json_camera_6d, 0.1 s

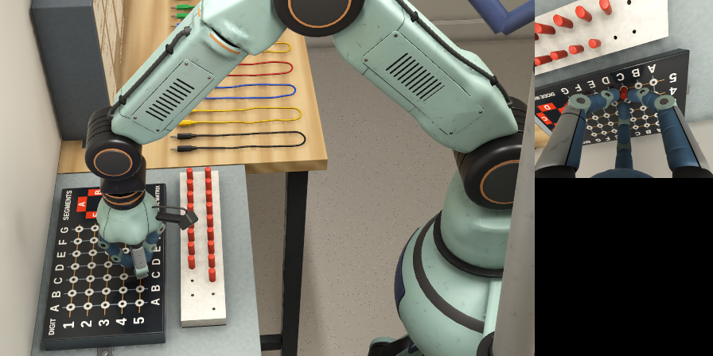R -200 129 1226, 0 70 72, -65 55 -53, 12, tips 0 -15 146, 12 7 146, -11 7 145. Base. Camera 1036, 1 -70 -72
{"arm": {"position": [-0.200, 0.129, 1.226], "rotation": [0.761, 0.465, -0.453, -0.649, 0.548, -0.528], "gripper": 0.012, "thumb": [0.000, -0.015, 0.146], "index": [0.012, 0.007, 0.146], "middle": [-0.011, 0.007, 0.145]}, "base": [0.000, 0.000, 0.000]}

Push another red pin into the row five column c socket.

{"arm": {"position": [-0.184, 0.122, 1.219], "rotation": [0.761, 0.464, -0.453, -0.649, 0.549, -0.527], "gripper": 0.015, "thumb": [0.000, -0.016, 0.147], "index": [0.014, 0.008, 0.146], "middle": [-0.013, 0.008, 0.146]}, "base": [0.000, 0.000, 0.000]}
